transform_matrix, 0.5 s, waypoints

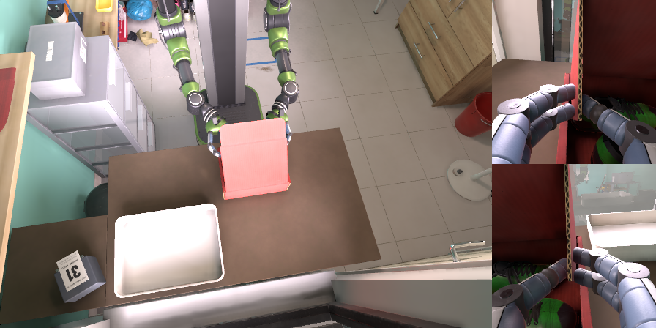R 604 -99 143, 99 1 -17, 1 -100 2, 0, tips 0 -10 144, 12 6 145, -12 6 143. L 607 143 145, 99 -3 -17, -4 -100 -2, 0, tips 0 10 144, 12 -5 144, -12 -5 145. Base. Camera 1071 -113 1171, -37 9 -93, 17 99 3
right matrix: 0.167 0.012 0.986 0.604 0.021 -1.000 0.009 -0.099 0.986 0.019 -0.167 0.143; gripper: 0.000; thumb: 0.000 -0.010 0.144; index: 0.012 0.006 0.145; middle: -0.012 0.006 0.143
left matrix: 0.165 -0.035 0.986 0.607 -0.026 -0.999 -0.031 0.143 0.986 -0.021 -0.166 0.145; gripper: 0.000; thumb: 0.000 0.010 0.144; index: 0.012 -0.005 0.144; middle: -0.012 -0.005 0.145
base: 0.000 0.000 0.000

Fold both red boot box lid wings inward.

right matrix: 0.153 0.024 0.988 0.605 0.039 -0.999 0.018 -0.100 0.987 0.036 -0.154 0.139; thumb: 0.000 -0.011 0.144; index: 0.012 0.007 0.145; middle: -0.012 0.007 0.143
left matrix: 0.157 -0.047 0.986 0.608 -0.043 -0.998 -0.040 0.144 0.987 -0.036 -0.159 0.140; thumb: 0.000 -0.011 0.132; index: 0.012 0.017 0.132; middle: -0.012 0.003 0.141
